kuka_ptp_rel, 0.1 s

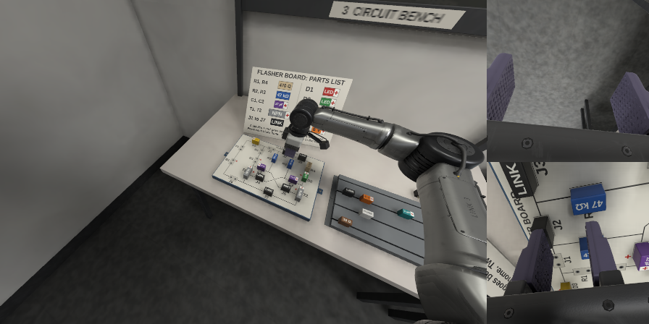R joints 87 60 -90 93 88 -87 -5, 546 -393 70, 1 0 -100, -62 79 -1, 34. L joints 116 62 -100 86 101 -104 64, 526 452 264, 0 0 -100, 64 -77 0, 94. Torso joints 232. Base. Head -25 52. Camera 228 -32 555, 56 -26 -79, -42 -91 0

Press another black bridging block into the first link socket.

R: PTP_REL {A1 -0.55, A2 4.25, A3 0.42, A4 4.25, A5 -0.13, A6 0.08, A7 0.00}
L: PTP_REL {A1 0.00, A2 -0.04, A3 0.00, A4 -0.08, A5 -0.01, A6 0.00, A7 -0.04}
